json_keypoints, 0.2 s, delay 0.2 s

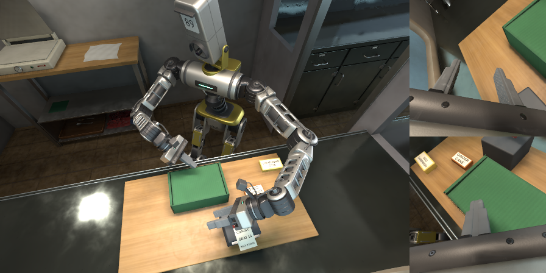R 455 124 1066, -7 76 -65, 100 9 0, 0. L 607 296 1099, 49 -72 -49, -75 -6 -66, 57. Base. Camera 767 376 1731, -54 -33 -78, -48 88 -4
{"right": {"points": [463.3, 32.6, 1143.8, 445.2, 122.7, 1066.0, 465.1, 124.5, 1065.9]}, "left": {"points": [548.8, 382.6, 1157.5, 578.5, 293.7, 1073.4, 635.9, 298.1, 1123.7]}, "base": [0.0, 0.0, 0.000]}

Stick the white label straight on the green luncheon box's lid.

{"right": {"points": [463.4, 31.6, 1143.6, 445.4, 121.9, 1066.0, 465.4, 123.7, 1066.0]}, "left": {"points": [521.3, 474.7, 1155.4, 563.8, 389.3, 1076.4, 599.2, 382.8, 1126.4]}, "base": [0.0, 0.1, 0.000]}
